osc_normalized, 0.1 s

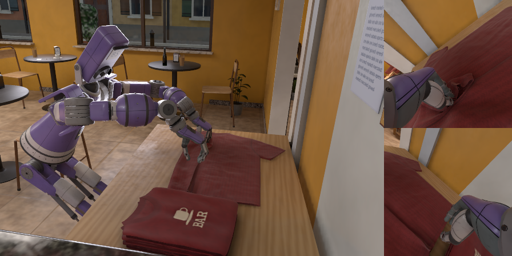R 658 -262 158, 0 0 -100, 99 17 0, 26, tips 15 27 124, 21 68 126, 4 68 125, -12 68 122. L 635 196 22, 2 0 -100, -100 0 -2, 0, tips 14 -40 125, 22 -52 126, 5 -51 126, -12 -47 122. Base. Camera 831 -1323 698, -16 92 -36, 98 18 3

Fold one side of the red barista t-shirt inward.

[0.000, 0.000, 0.000, 0.000, 0.000, 0.000, 0.47, 0.000, 0.000, 0.000, 0.000, 0.000, 0.000, 0.000, 0.000, 0.000, 0.000, 0.000, 0.000, 0.003, 0.001, 0.010, 0.000, 0.000, 0.000, 1.00, 0.000, 0.000, 0.000, 0.000, 0.000, 0.000, 0.000, 0.000, 0.000, 0.000, 0.000, 0.000, 0.000, 0.000, 0.000]
